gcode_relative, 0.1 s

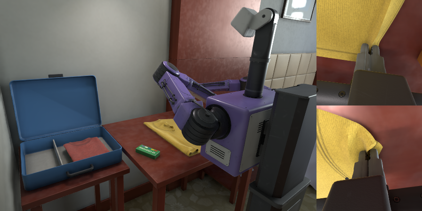R 558 -169 75, 0 0 -100, 0 -100 0, 6. L 260 -90 75, 0 0 -100, 0 -100 0, 4. Base. Camera -354 710 587, 78 -54 -32, -56 -83 4

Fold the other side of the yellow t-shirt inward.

T1 G91 G1 X-0.8 Y0.9 Z3.1 A0.0 B0.0 C0.0 S7.2
T2 G91 G1 X0.0 Y0.8 Z1.1 A-0.6 B0.0 C0.0 S1.7
